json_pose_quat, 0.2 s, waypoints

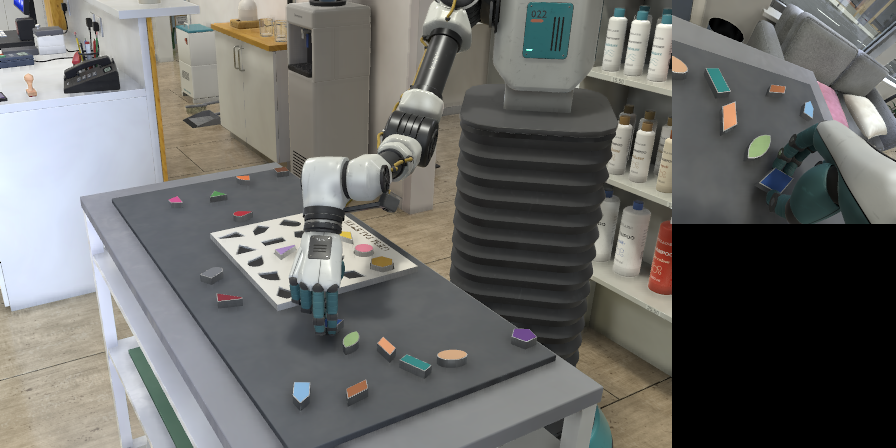R 650 -311 837, 0 0 -100, 99 11 0, 21, tips 15 28 124, 23 64 125, 7 64 125, -10 40 61, -21 40 55. Base. Camera 1567 -83 1426, -89 -21 -41, -23 97 0
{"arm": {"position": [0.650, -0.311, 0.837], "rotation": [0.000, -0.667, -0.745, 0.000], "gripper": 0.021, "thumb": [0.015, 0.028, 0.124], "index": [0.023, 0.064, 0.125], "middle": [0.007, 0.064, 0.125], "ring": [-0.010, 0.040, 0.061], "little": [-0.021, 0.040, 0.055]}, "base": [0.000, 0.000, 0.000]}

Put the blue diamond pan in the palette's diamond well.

{"arm": {"position": [0.648, -0.312, 0.853], "rotation": [0.001, -0.670, -0.742, 0.000], "gripper": 0.006, "thumb": [0.016, 0.040, 0.120], "index": [0.022, 0.056, 0.123], "middle": [0.006, 0.058, 0.123], "ring": [-0.010, 0.040, 0.058], "little": [-0.021, 0.039, 0.054]}}
